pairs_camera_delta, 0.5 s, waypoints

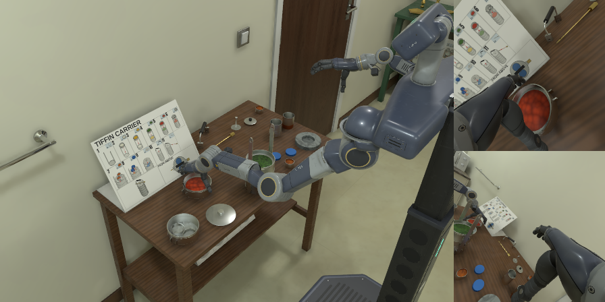R 405 -278 1807, -50 64 58, -86 -47 -22, 96, tips 15 -28 114, 22 121 114, 4 121 116, -13 122 112, -28 115 94. L -114 124 1802, 0 79 62, 62 48 -62, 96, tips 15 29 113, 21 -122 114, 4 -123 115, -13 -123 111, -29 -120 90. Base. Camera 1255, 0 -79 -62

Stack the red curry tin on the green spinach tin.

R: position x=+0 y=+0 z=+0 rotation rx=+0.0 ry=+0.2 rz=-0.2 index index_x=+0 index_y=+0 index_z=+0 middle middle_x=+0 middle_y=+0 middle_z=+0 ring ring_x=+0 ring_y=+0 ring_z=+0 little little_x=-1 little_y=+3 little_z=-3 | L: position x=-1 y=+8 z=+6 rotation rx=+0.1 ry=-0.2 rz=+0.1 thumb thumb_x=+0 thumb_y=-5 thumb_z=+3 index index_x=+0 index_y=+7 index_z=+4 middle middle_x=+0 middle_y=+6 middle_z=+4 ring ring_x=+0 ring_y=+5 ring_z=+4 little little_x=+1 little_y=+4 little_z=+4 | base forward=+0 left=+0 turn_left=+0.0
